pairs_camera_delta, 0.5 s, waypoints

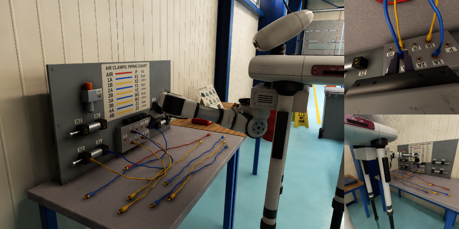R -132 72 1465, -44 78 44, -48 21 -85, 13. Base. Camera 1443, 1 -97 -24

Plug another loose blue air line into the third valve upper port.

position x=-6 y=+6 z=+5 rotation rx=+0.0 ry=-0.1 rz=+0.2 grip=-13
